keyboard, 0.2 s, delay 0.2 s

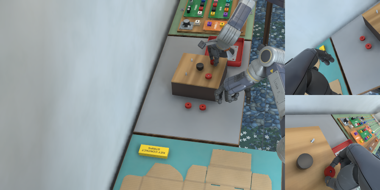R 189 1191 1485, -1 100 0, -26 0 97, 11, tips 14 29 124, 15 65 125, 6 45 62, -10 42 56, -22 42 51. L 219 1096 1136, 0 100 0, 99 0 -17, 84, tips 15 3 125, 24 -96 125, 7 -96 125, -10 -40 66, -21 -39 59. Base. Camera 1288, -7 67 74, 100 10 0

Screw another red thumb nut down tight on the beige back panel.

R> a1 s1 q4 x11 thumb -3 -11 3 index -1 9 4
